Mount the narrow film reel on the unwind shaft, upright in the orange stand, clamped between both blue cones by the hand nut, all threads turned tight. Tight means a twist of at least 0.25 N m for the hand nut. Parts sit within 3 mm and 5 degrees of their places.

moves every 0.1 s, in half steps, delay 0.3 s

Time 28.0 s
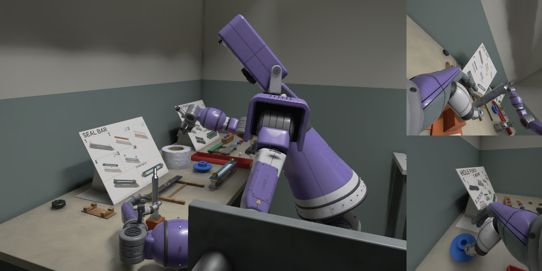C513 R470602708453584526538493592051t515517624i524582626m506582625r490540564e553579649 L460604482550500587587499450042t515483624i524426626m506426626r490460563e529604442

R492516506 L469398520498498464500t500516500i500484500m500483500
L467396530496496462500t500510500
L465402542498496462500
L463408552498496464500
L460418561499496466500
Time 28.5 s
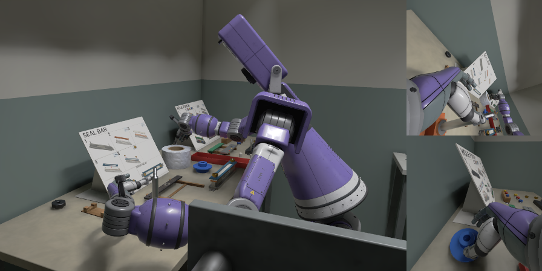C513 R466613712457585529545492589059t515510624i524584626m506584625r490540566e544581644 L451582480547489587584476452074t515498625i524409626m506409626r490460566e522594436

L457420571498496468500
L456430581498498470500
L454438589499496475500
L452442597499496475500
L452446599499498475500
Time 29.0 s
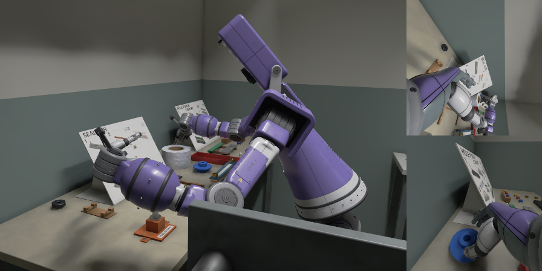C513 R466614712457585529545492589060t515510624i524584626m506584625r490540566e544581644 L441558495540477589573449454084t515503625i524404626m506403626r490460566e511584436

L450446602498498477500
L452446603498496477500
L453446601498496477500
L454448597498496477500
L464462575499498481500
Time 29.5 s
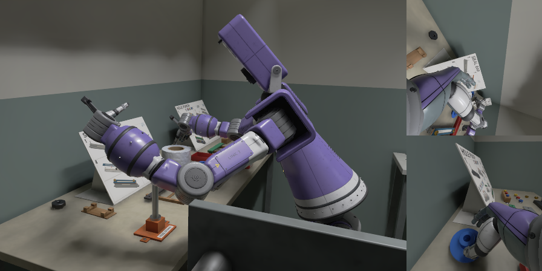C513 R466614712457585529545492589060t515510624i524584626m506584625r490540566e544581644 L428542521533470590560433456084t515503625i524404626m506403626r490460566e493575450

L478476550499498487500
L489488526
hold
hold
hold
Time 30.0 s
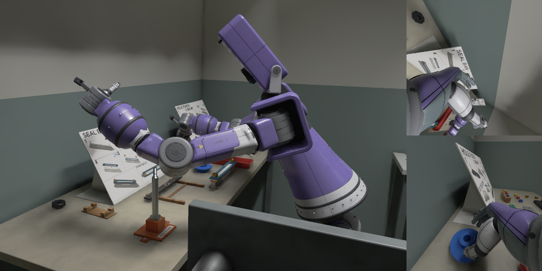C513 R466614712457585529545492589060t515510624i524584626m506584625r490540566e544581644 L418530542525466591547422458084t515503625i524404626m506403626r490460566e481563467

R495508503t500505500i500496500m500495500
R490518506
R485528508t500501500i500500499m500499500
R485532510t500505500i500498500m500498500r500500499
R487524509t500501500i500498500m500498500r501500500
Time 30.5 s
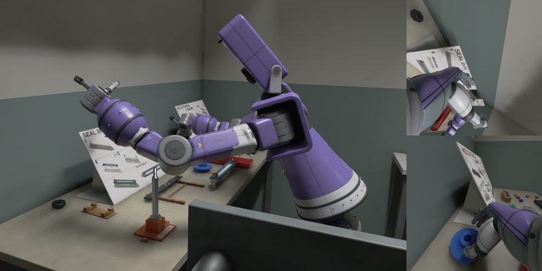C513 R465615713456585529545492589056t515511624i524582626m506582625r490540566e544581643 L418530543525466591547422458084t515503625i524404626m506403626r490460566e481563467

R490518506t500507500i500491500m500491500r501500500
Rt500510500i500488500m500489500r500500501
Rt500507499i500497499m500497499r499500499
Rt501513497i499497499m500496498r499500497
Rt501519496i499495499m500493497r500500497
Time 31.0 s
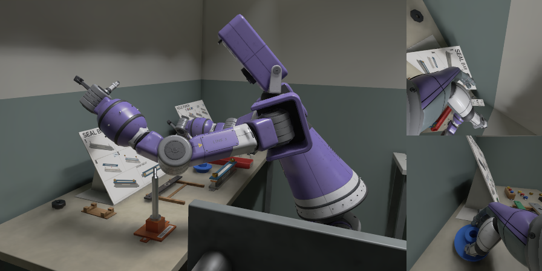C513 R462621715456585529545492589044t515517624i524576625m506575625r491540566e537579640 L418530543525466591547422458084t515503625i524404626m506403626r490460566e481563467

Rt501516497i499493499r500500497
Rt501517496i499490498m500489497r500500497
Rt501518496i499490498m500488497
Rr500500497
R500498500r500501497
R500488500
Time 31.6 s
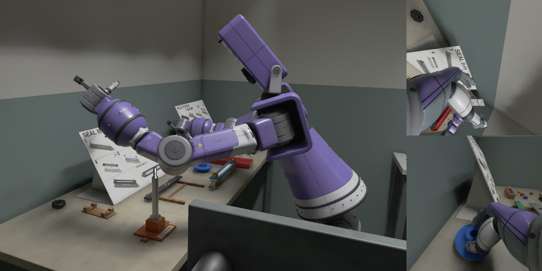C513 R462621715456585529545492589036t516522624i523573625m506574625r490540562e537579640 L418530543525466591547422458084t515503625i524404626m506403626r490460566e481563467

R501476498r500501497
R499458487497500503500
R497444472494498507500
R494436448490494514500r500501499e533502522
R489436426487492517500e536506519
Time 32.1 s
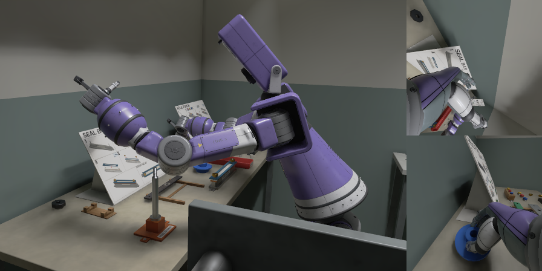C513 R462618714456585529545492589036t515522624i523572625m506573625r490541557e538579641 L418530543525466591547422458084t515503625i524404626m506403626r490460566e481563467

R489436414484492520500e530510511 L500500500
R488436409481492522500e521510506
R488434409481492522500
R487432405481492522500
R485432404481490524500
